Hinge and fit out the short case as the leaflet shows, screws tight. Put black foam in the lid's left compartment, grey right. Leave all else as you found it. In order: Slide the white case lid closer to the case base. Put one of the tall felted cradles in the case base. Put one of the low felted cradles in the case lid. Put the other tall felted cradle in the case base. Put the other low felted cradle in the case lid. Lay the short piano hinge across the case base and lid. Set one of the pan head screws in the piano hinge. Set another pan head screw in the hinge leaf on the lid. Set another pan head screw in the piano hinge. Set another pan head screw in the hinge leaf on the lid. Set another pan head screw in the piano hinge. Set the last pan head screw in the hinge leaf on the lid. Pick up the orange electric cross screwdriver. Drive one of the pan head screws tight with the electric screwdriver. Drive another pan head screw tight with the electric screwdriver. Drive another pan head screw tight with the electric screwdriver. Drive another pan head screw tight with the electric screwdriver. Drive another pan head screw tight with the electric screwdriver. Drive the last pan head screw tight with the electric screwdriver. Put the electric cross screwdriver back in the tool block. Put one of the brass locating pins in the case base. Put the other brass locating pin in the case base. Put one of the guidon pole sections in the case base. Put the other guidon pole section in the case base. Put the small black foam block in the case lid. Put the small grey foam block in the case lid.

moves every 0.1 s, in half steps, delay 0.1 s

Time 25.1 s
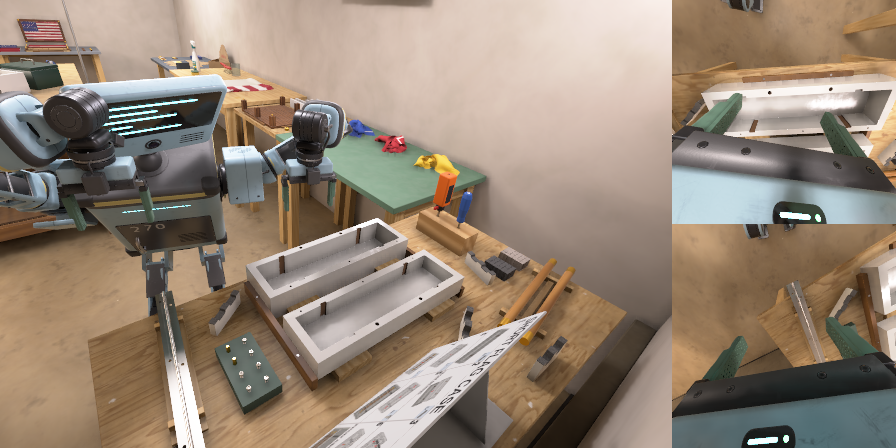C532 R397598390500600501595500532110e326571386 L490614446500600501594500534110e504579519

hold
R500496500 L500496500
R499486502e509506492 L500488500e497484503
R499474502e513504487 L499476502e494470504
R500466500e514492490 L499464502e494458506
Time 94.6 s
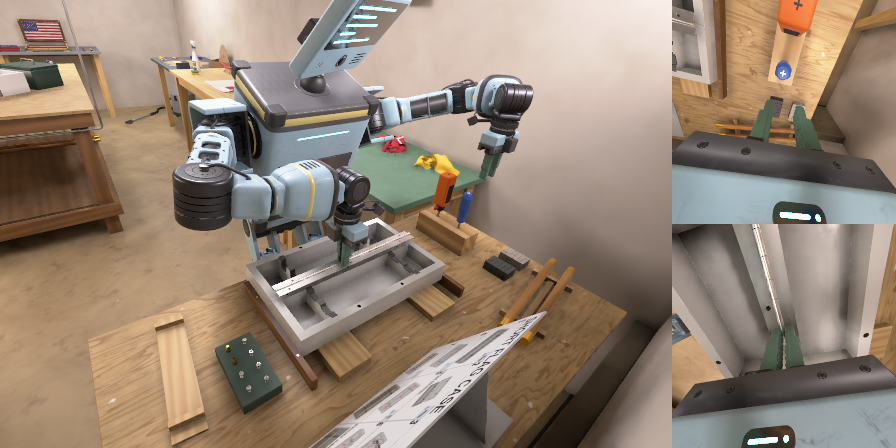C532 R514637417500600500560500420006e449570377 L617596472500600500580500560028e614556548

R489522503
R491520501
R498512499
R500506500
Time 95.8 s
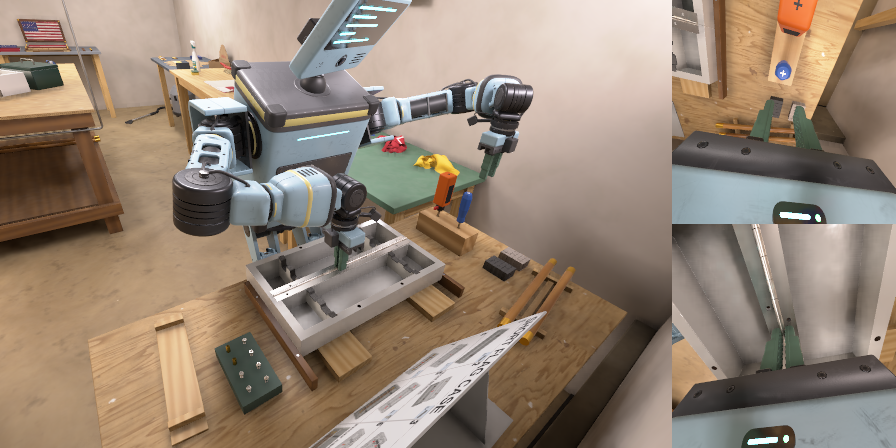C532 R512641418500600500560500420006e448573377 L617596472500600500580500560028e614556548

hold
hold
R501500503
hold
R502500501
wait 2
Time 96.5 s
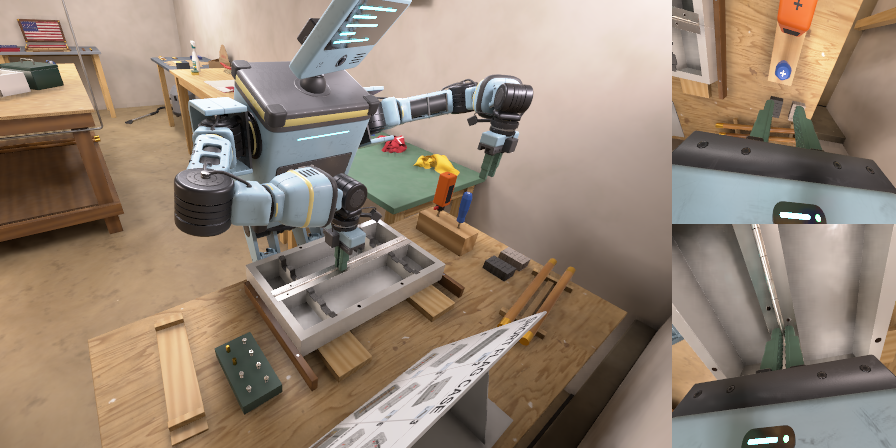C532 R513642418500600500560500420006e448573377 L617596472500600500580500560028e614556548

hold
hold
R500500500
hold
R500500500500500500511
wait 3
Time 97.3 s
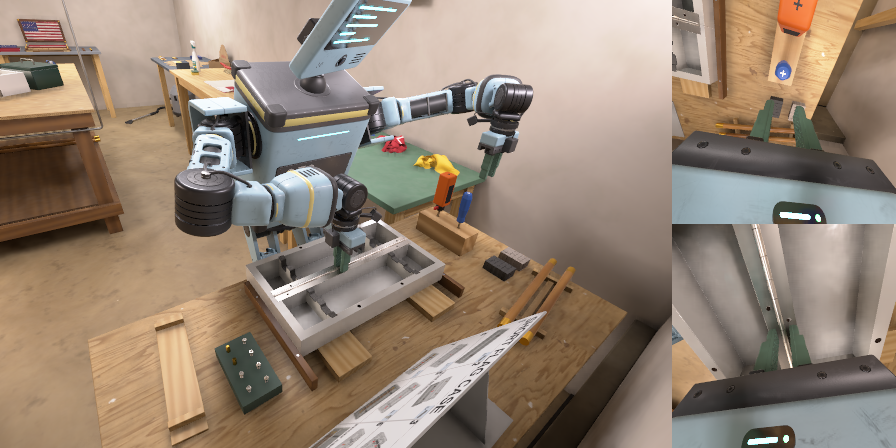C532 R513642418500600500560500420017e449573377 L617596472500600500580500560028e614556548

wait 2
R498478499500498500500
R496456494500494500503
R489456475500488500500
R478470451500480500504e450478492
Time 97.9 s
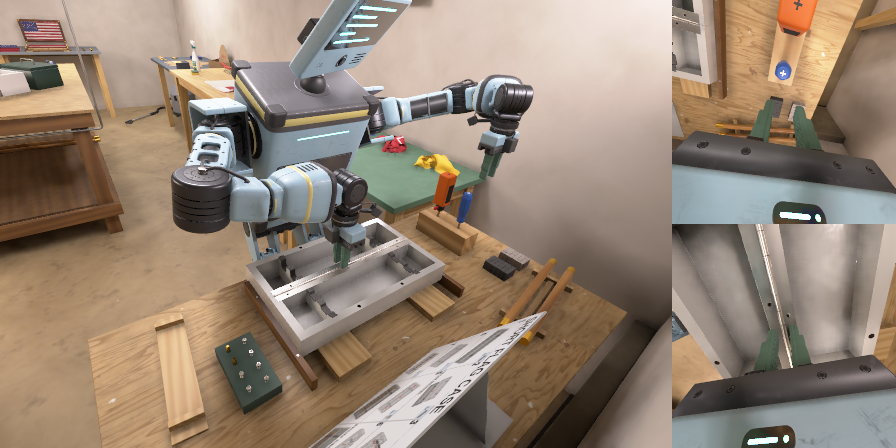C532 R512636417500600500562500422020e446570376 L617596472500600500580500560028e614556548

R469486427500472500500e433488493
R460498414500466500500e424500495
R458506409500464500500e423504496
R456510408500464500505e430508501
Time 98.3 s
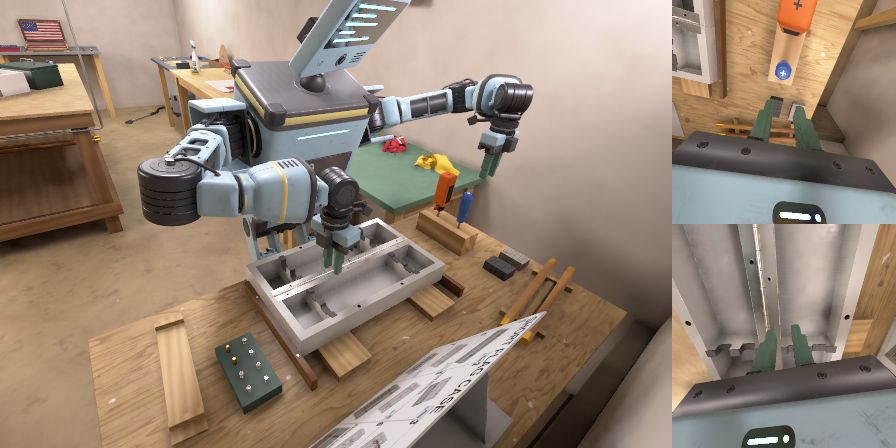C532 R504633400500600500578500437022e430569375 L617596472500600500580500560028e614556548

R458506407500464500500e440506504
R458508409499464502500e446506506
R458510409497464501500e454506506
R458506407498464499500
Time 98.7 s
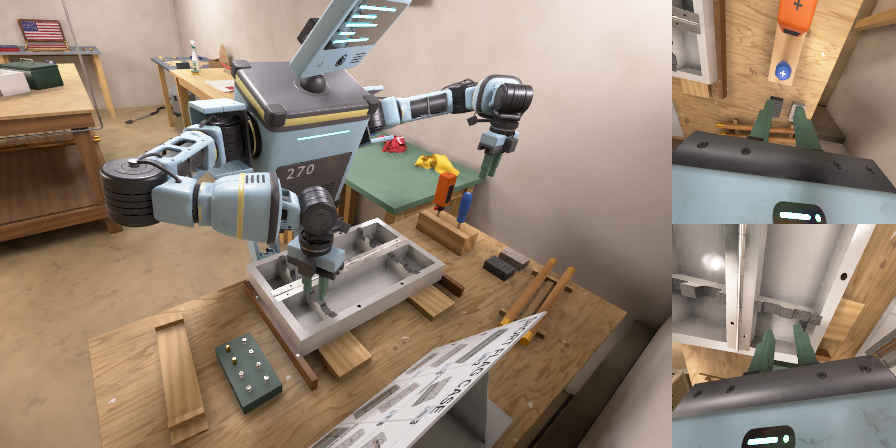C532 R495635380500600501592500461027e417570376 L617596472500600500580500560028e614556548

R458508409500464500500
R460508409500462500503
R460510409498462499500
R459512411498464499500
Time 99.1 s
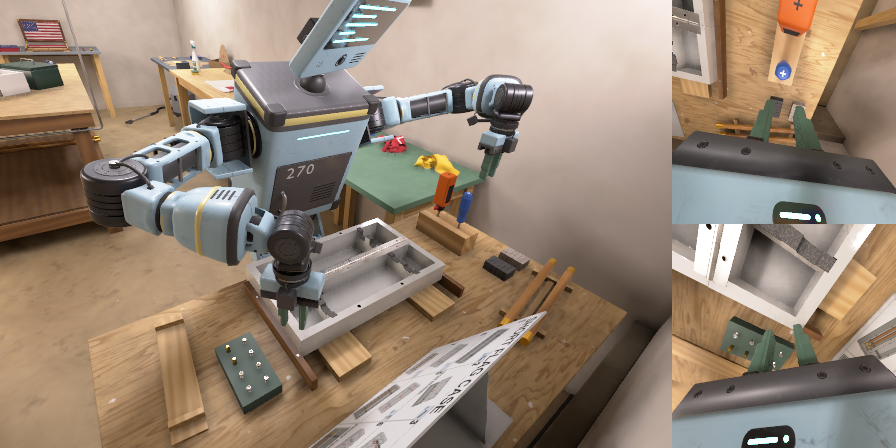C532 R486637360500600501599500487030e410572378 L617596472500600500580500560028e614556548

R466522424498468499500
R473532441499474502500
R485538468499484502500
R495538490498492499500e503506499
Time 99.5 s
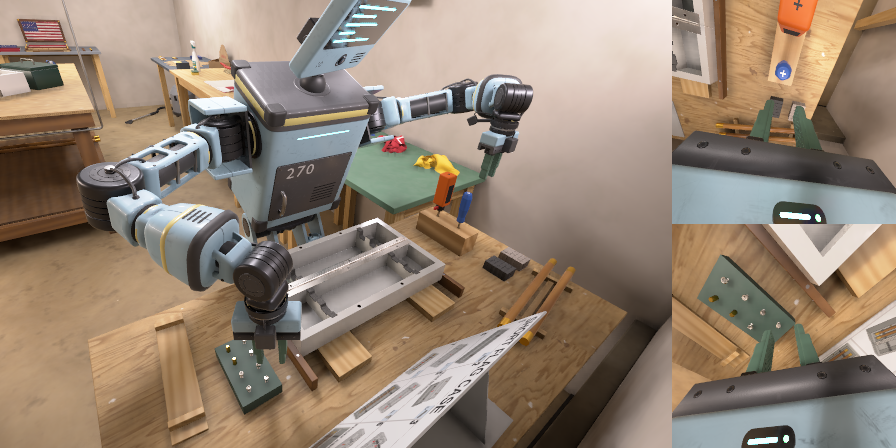C532 R478642345500600501600500509030e410575378 L617596472500600500580500560028e614556548

R500524500
R502508501
hold
R500502500
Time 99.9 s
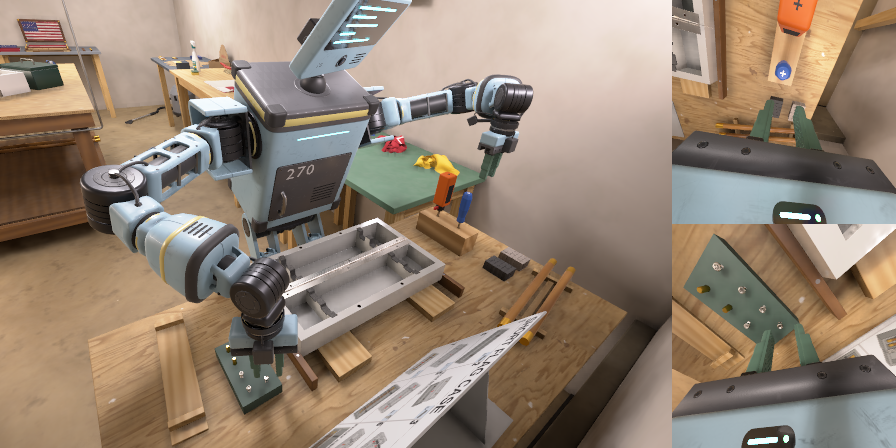C532 R478647345500600500599500511030e410575378 L617596472500600500580500560028e614556548

hold
hold
hold
R495510503500500500492
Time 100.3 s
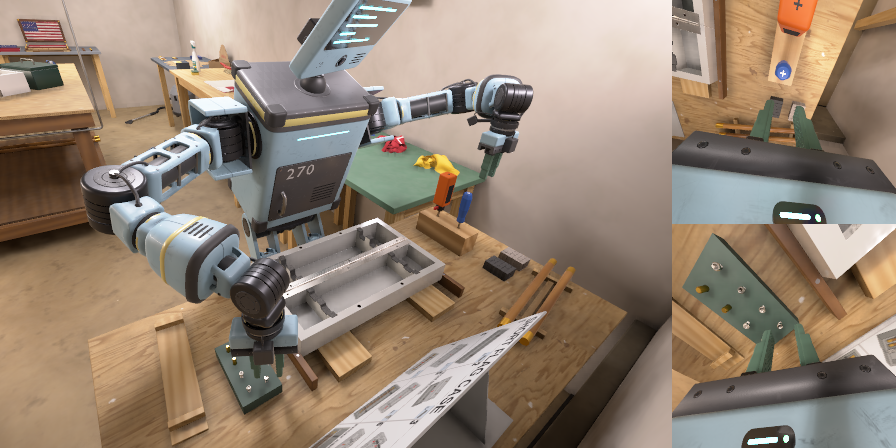C532 R478647345500600500599500511030e410575378 L617596472500600500580500560028e614556548

R491520503500500500488
R491524503
R496522501
R498518499
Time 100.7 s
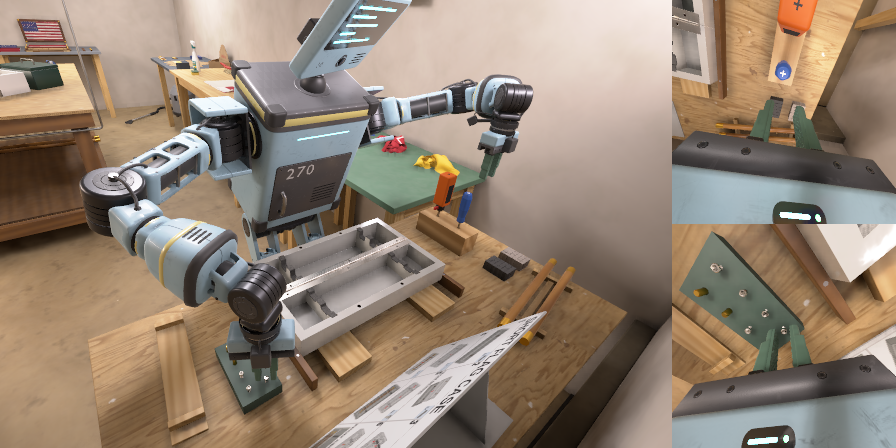C532 R477652345500600500599500511018e409577378 L617596472500600500580500560028e614556548

R500512500
R500506500
hold
R500500500500500500482
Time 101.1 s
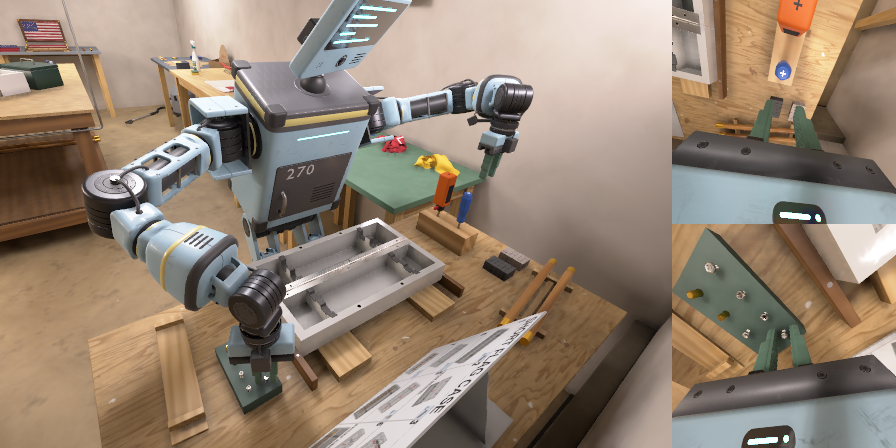C532 R477653345500600500599500511018e410578378 L617596472500600500580500560028e614556548

hold
hold
hold
R500498500
R500488500
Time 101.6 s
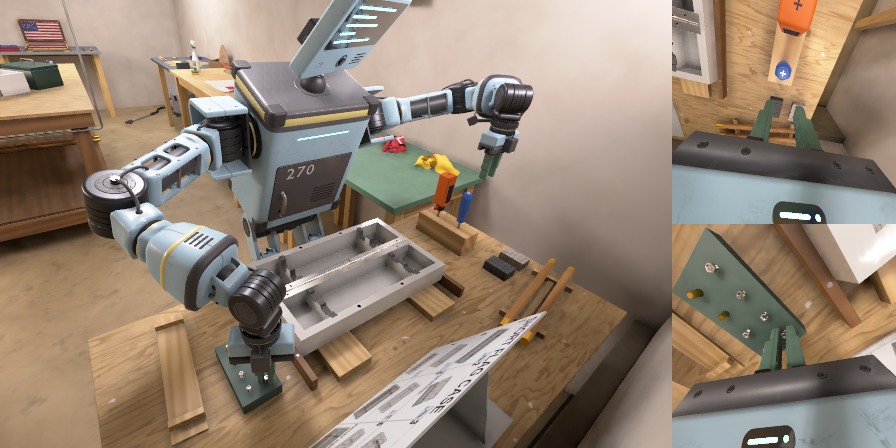C532 R477653345500600500599500511008e410578378 L617596472500600500580500560028e614556548

R500476500
R500472500
R500476500
R500486500
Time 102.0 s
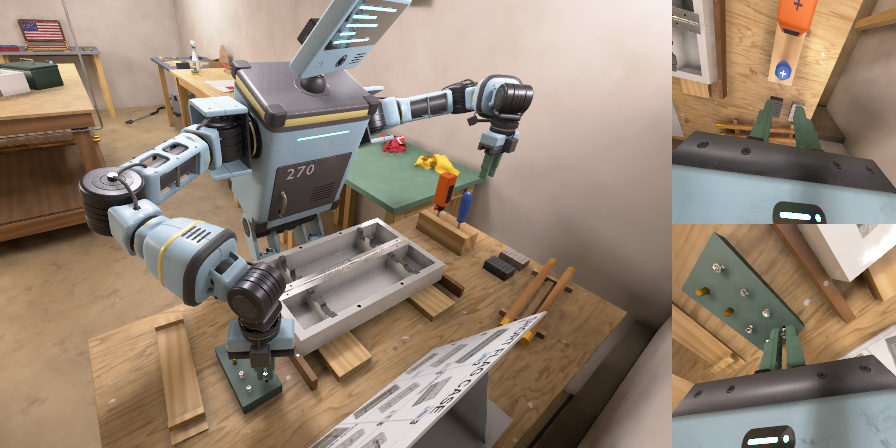C532 R477648345500600500599500511008e409576378 L617596472500600500580500560028e614556548

R500494500
hold
hold
hold
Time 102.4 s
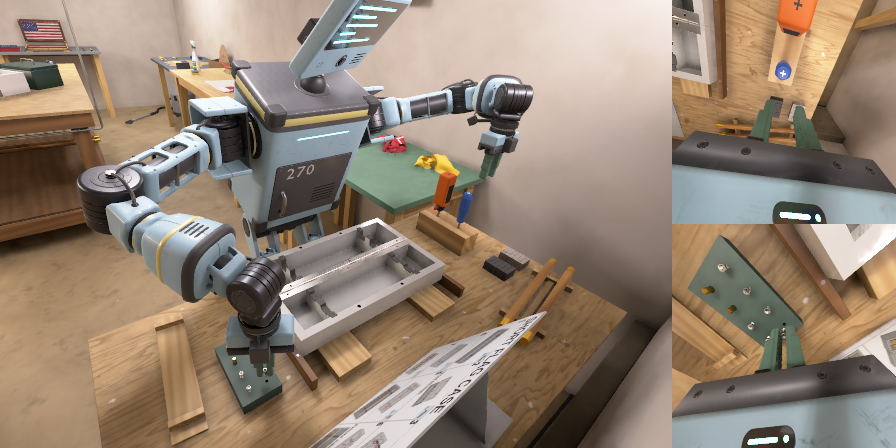C532 R477647345500600500599500511008e409576378 L617596472500600500580500560028e614556548

R504474508500498500500
R512448516500494500500
R528440536500492500500
R542448558501490503500
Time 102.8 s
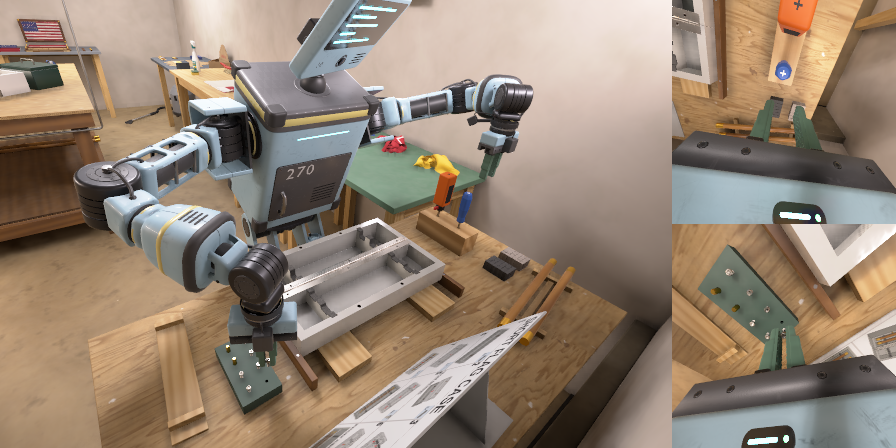C532 R480638349501600500599499514008e409573378 L617596472500600500580500560028e614556548

R553460571499488502500e527478494
R558474580500490500500e536482493
R561482585503490499500e542488493
R559488584502488501500e549492492
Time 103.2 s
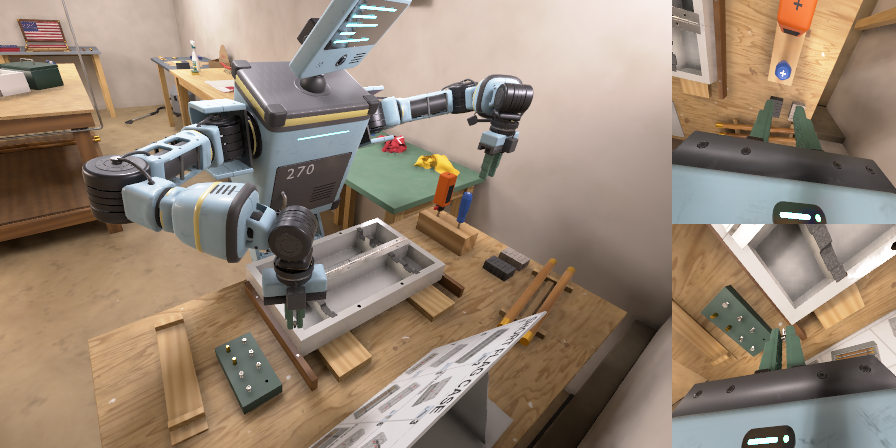C532 R492632366500600500597500523008e416569377 L617596472500600500580500560028e614556548

R560492582500488500500e557492493
R562494583500490500500
R562492583501490498500
R562492583501488498500
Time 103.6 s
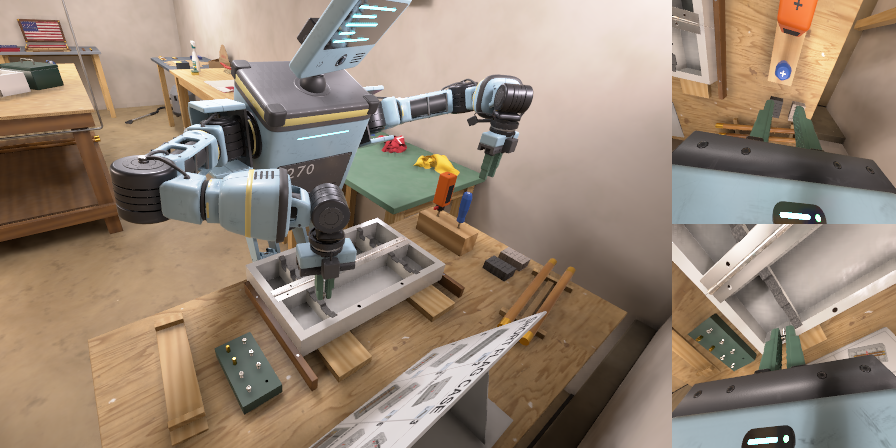C532 R506630384500600500595500531008e429568375 L617596472500600500580500560028e614556548

R561494585502488501500
R561494585502488501500e581488509
R562494583500488500500
R562492583500490500500
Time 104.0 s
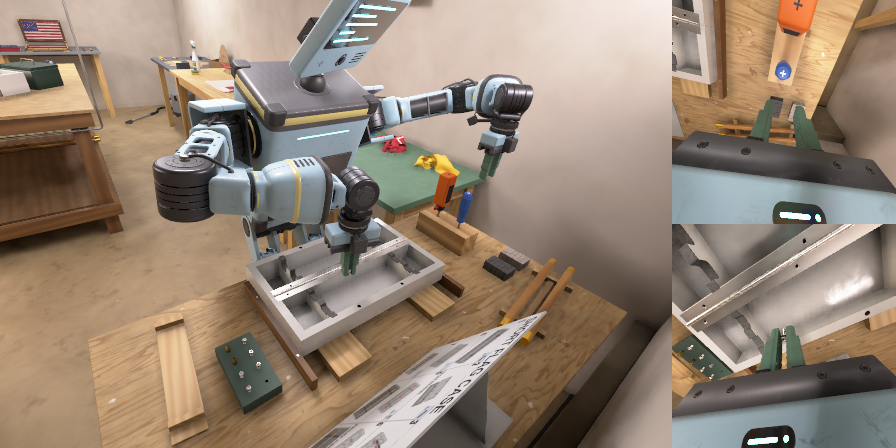C532 R520628402500600500592500539008e447566377 L617596472500600500580500560028e614556548

R561494585500490500500
R561492585501488498500
R561492585501488498500
R560494582501490498500
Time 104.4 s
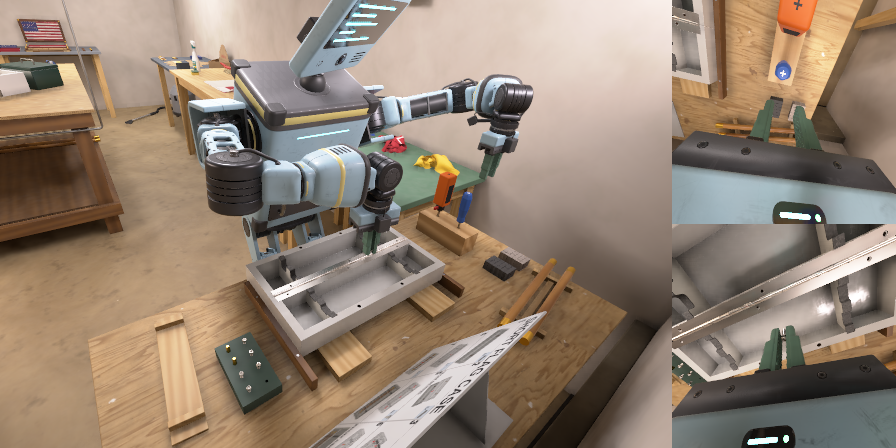C532 R533627421500600500588500547008e466565383 L617596472500600500580500560028e614556548

R560494582500490500500e582492545
R562494583500488500500e580492551
R561494585500488500500e578496559
R560496582501490498500
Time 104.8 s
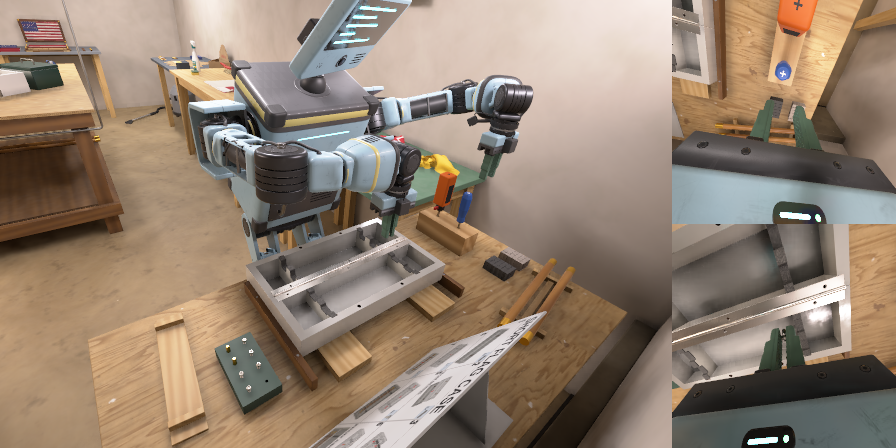C532 R547625439499600500584501554008e484564394 L617596472500600500580500560028e614556548

R549510570503490499500
R538524552502492501500
R522532528500496500500
R508536509499498497500
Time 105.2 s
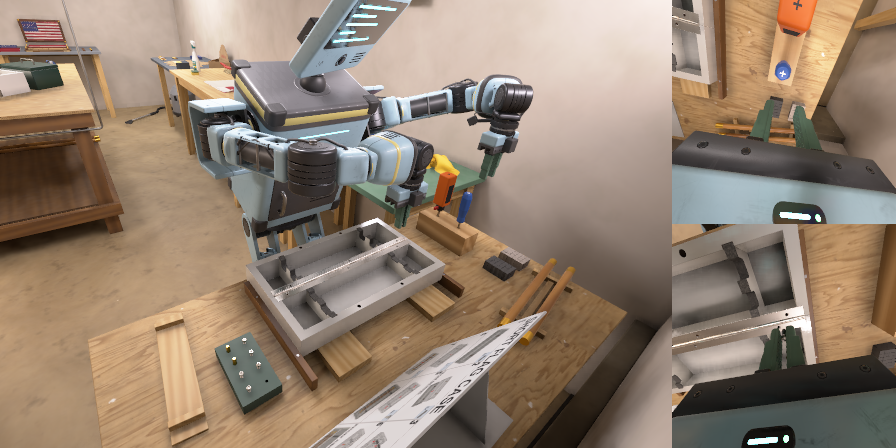C532 R555630451499600500581501559008e495567404 L617596472500600500580500560028e614556548

R500524500
R499510497
hold
hold
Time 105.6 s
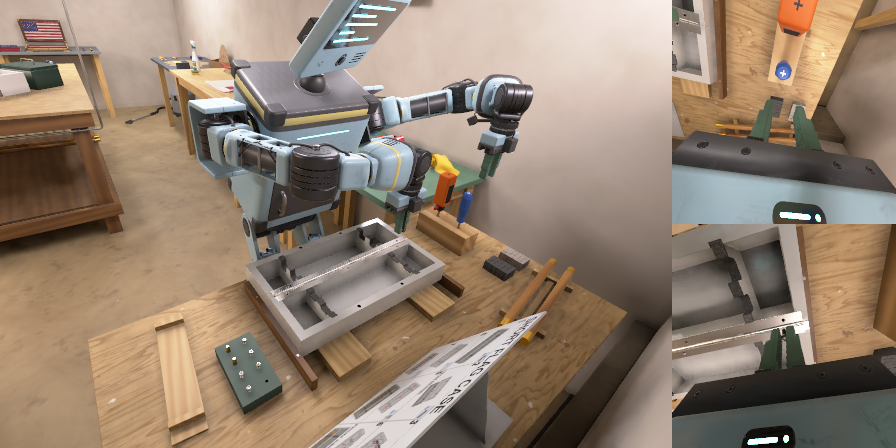C532 R555633451500600500581500559008e495569404 L617596472500600500580500560028e614556548

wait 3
R497506503
R496514505
R496518505
R499518504
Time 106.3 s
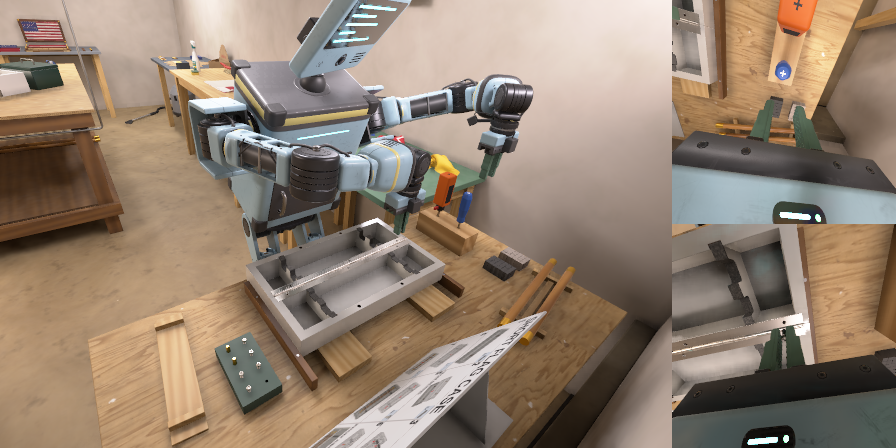C532 R555635452500600500581500559008e495570404 L617596472500600500580500560028e614556548

R500514500
R500510500
R500508500
R500508500
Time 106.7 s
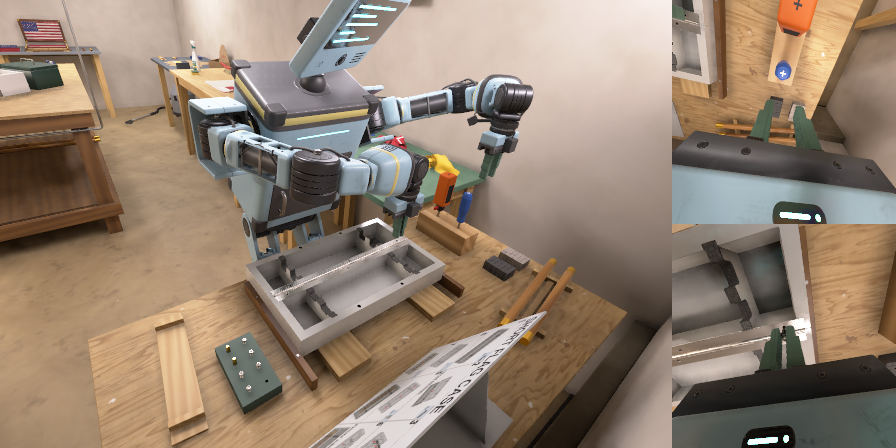C532 R555638452500600500581500559008e495572404 L617596472500600500580500560028e614556548

R500508500
R500508500
hold
hold
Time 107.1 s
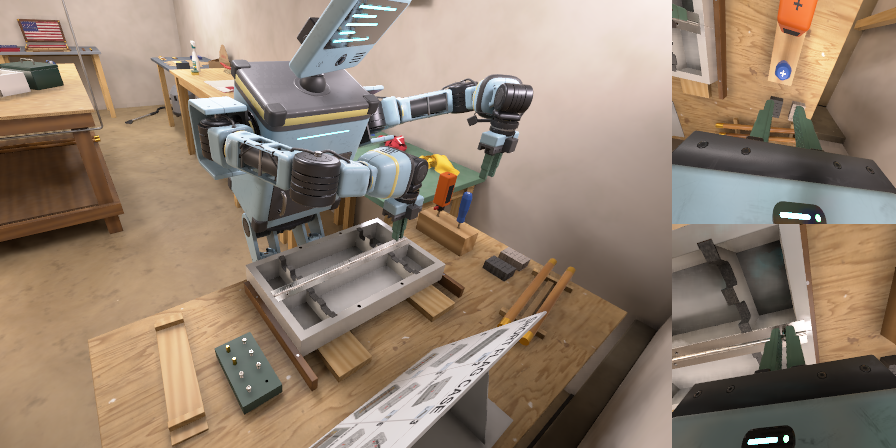C532 R555640452500600500581500559008e495573404 L617596472500600500580500560028e614556548

hold
R500502500
R500502500500500500510
R500502500500500500509
hold
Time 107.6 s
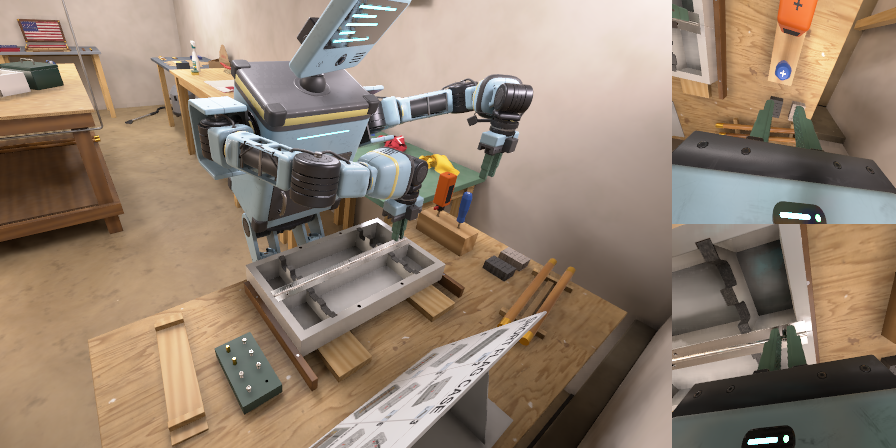C532 R555640452500600500581500559017e495573404 L617596472500600500580500560028e614556548

hold
hold
hold
R503498497
R505496491502498501500
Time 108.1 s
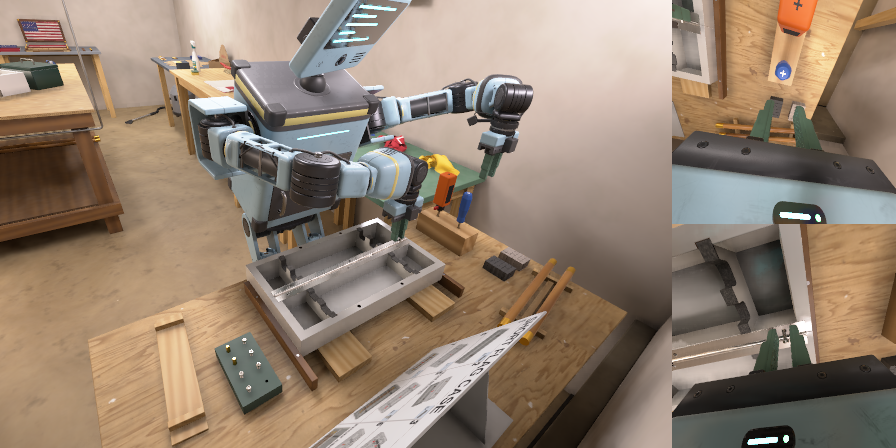C532 R555640452500600500581500559017e495573404 L617596472500600500580500560028e614556548

R508496488
R509500486
R507504490
R504504495
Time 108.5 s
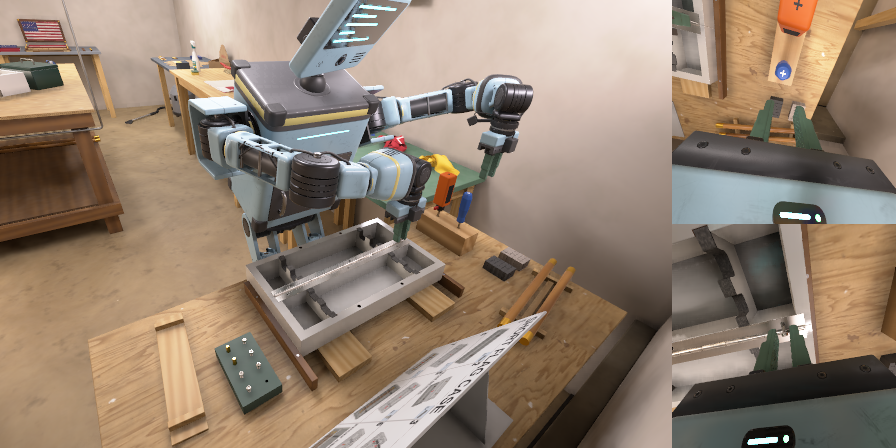C532 R556639449500600501580500560017e495573404 L617596472500600500580500560028e614556548

R503502499
R500502500
hold
R500502500
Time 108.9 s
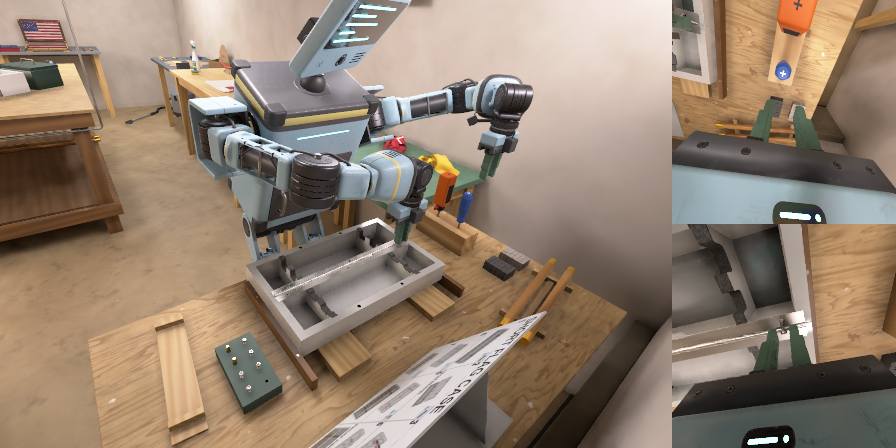C532 R557640449500600501580500560017e495573404 L617596472500600500580500560028e614556548

hold
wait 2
R500500500500500500483
hold
hold
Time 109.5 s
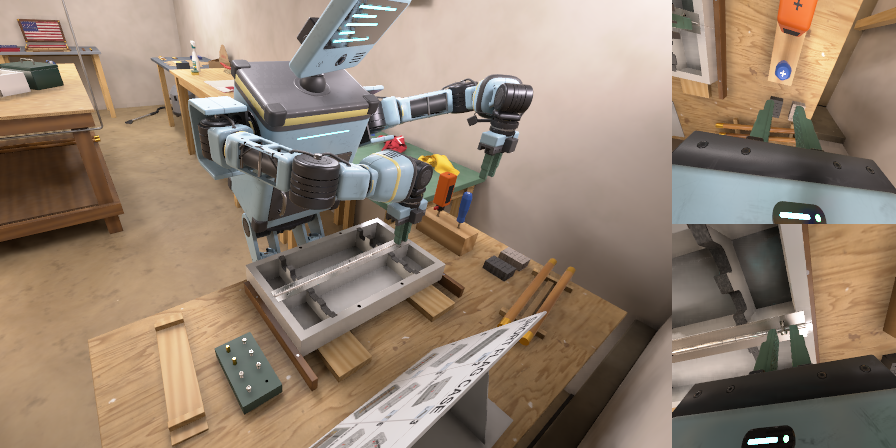C532 R557640449500600501580500560010e495574404 L617596472500600500580500560028e614556548

hold
R500496500
R500490500
R500484500
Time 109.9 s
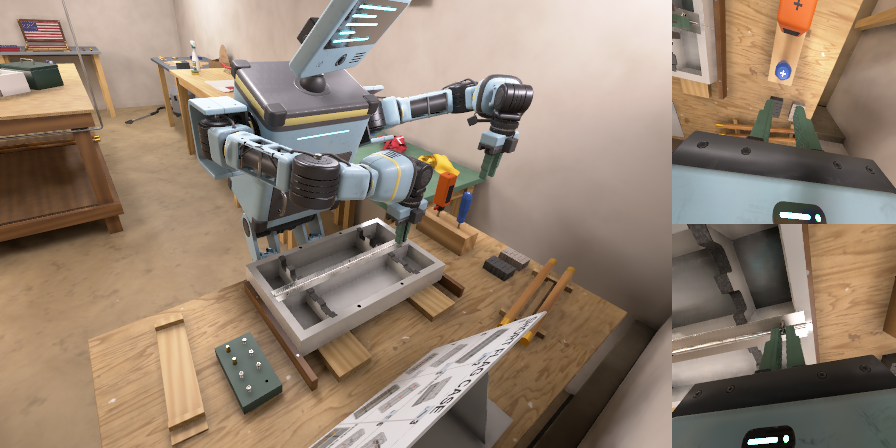C532 R557640449500600501580500560008e495573404 L617596472500600500580500560028e614556548

R500478500
R500478500
R500482500
R500488500
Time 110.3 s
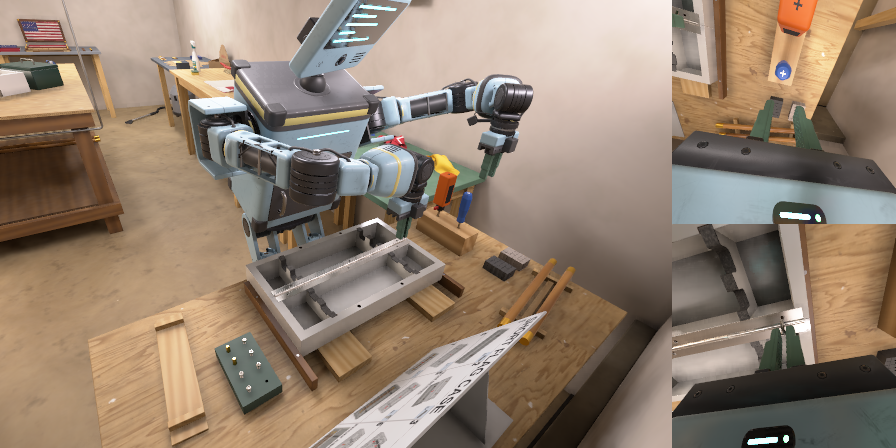C532 R557635449500600501580500560008e494571404 L617596472500600500580500560028e614556548

R500494500
R500498500
hold
hold
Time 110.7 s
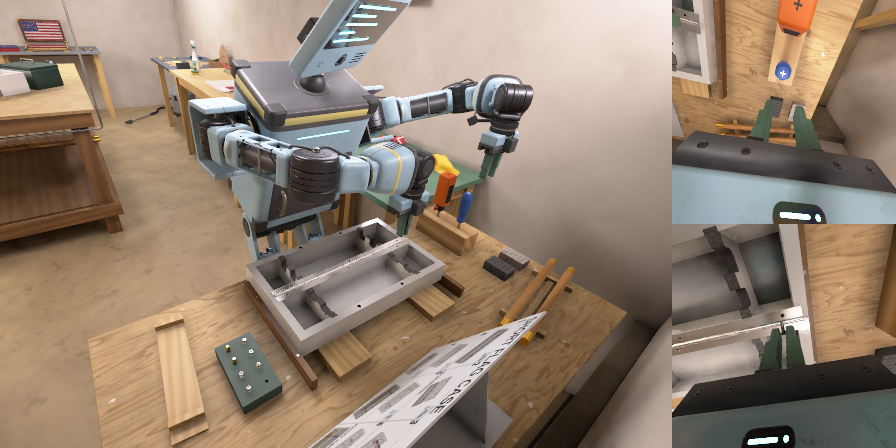C532 R557634449500600501580500560008e494570404 L617596472500600500580500560028e614556548

hold
R487480502
R467462504
R436462509
R410472511
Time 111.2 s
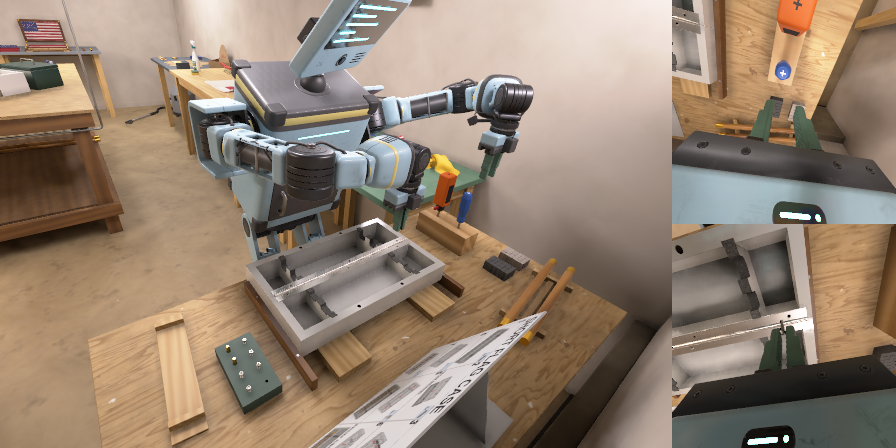C532 R549628450500600501580499560008e490566400 L617596472500600500580500560028e614556548

R397482513497500501500
R395492515e457480465
R407506514e463490471
R425520512e473502479
